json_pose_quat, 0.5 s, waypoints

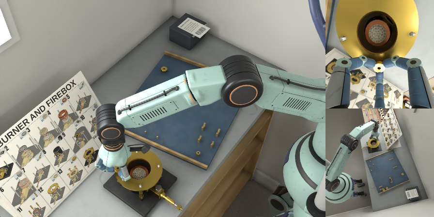R 468 467 98, 0 0 -100, -20 98 0, 19, tips 0 -19 132, 15 8 132, -15 8 132. Base. Camera -48 901 1229, 39 -49 -78, -79 -61 0
{"arm": {"position": [0.468, 0.467, 0.098], "rotation": [0.001, -0.100, 0.995, -0.001], "gripper": 0.019, "thumb": [0.000, -0.019, 0.132], "index": [0.015, 0.008, 0.132], "middle": [-0.015, 0.008, 0.132]}, "base": [0.000, 0.000, 0.000]}

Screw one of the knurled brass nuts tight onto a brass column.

{"arm": {"position": [0.469, 0.466, 0.099], "rotation": [-0.001, 0.467, 0.884, 0.001], "gripper": 0.005, "thumb": [0.000, -0.014, 0.128], "index": [0.008, 0.003, 0.128], "middle": [-0.008, 0.001, 0.126]}}
